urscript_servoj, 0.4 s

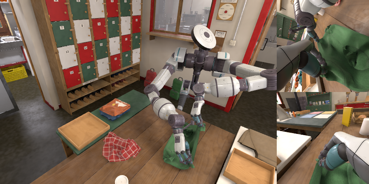R joints 95 20 -61 71 42 -47 71, 994 61 74, 14 59 -80, 98 -18 4, 0, tips 21 43 154, 31 62 155, 6 61 154. L joints 136 34 -112 122 47 -87 67, 697 98 135, 13 50 -86, -96 28 2, 0, tips 21 -45 154, 30 -66 156, 6 -63 156. Torso joints 350. Base. Camera 1667 -10 902, -80 -32 -51, -38 93 2
servoj([1.6541, 0.3410, -1.0714, 1.2403, 0.7337, -0.8232, 1.2397]) # right
rq_move(255) # right
set_thumb([0.021, 0.043, 0.154]) # right
set_index([0.031, 0.062, 0.155]) # right
set_middle([0.006, 0.061, 0.154]) # right
servoj([2.3669, 0.5926, -1.9610, 2.1268, 0.8214, -1.5232, 1.1751]) # left
rq_move(255) # left
set_thumb([0.021, -0.045, 0.154]) # left
set_index([0.030, -0.066, 0.156]) # left
set_middle([0.006, -0.063, 0.156]) # left
set_torso([0.350])
set_base([0.000, 0.000, 0.0000])

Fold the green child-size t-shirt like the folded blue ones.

servoj([1.5789, 0.3866, -1.0113, 1.2729, 0.7748, -0.6882, 1.2502]) # right
set_thumb([0.023, 0.054, 0.151]) # right
set_index([0.030, 0.054, 0.153]) # right
set_middle([0.006, 0.061, 0.153]) # right
servoj([2.3549, 0.4603, -1.9935, 2.0828, 0.8196, -1.6350, 1.1894]) # left
set_thumb([0.022, -0.057, 0.150]) # left
set_index([0.029, -0.057, 0.153]) # left
set_middle([0.006, -0.057, 0.153]) # left
set_base([0.000, 0.000, 0.0003])
